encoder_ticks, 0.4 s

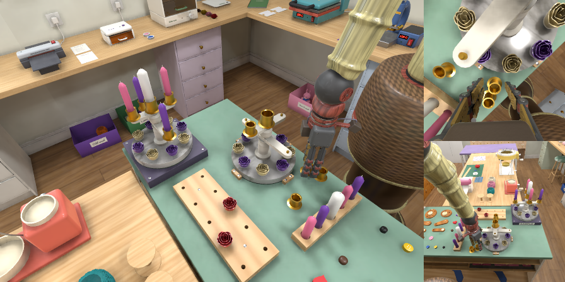R joints -39 13 48 104 0 16 33, 358 269 37, 0 0 -100, 11 -99 0, 54. Torso joints 279. Camera 468 812 639, 25 -67 -70, -96 -28 -7
1601,2191,2592,3226,2048,2225,2425,54,279

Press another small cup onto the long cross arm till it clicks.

1602,2207,2602,3217,2050,2206,2423,19,279
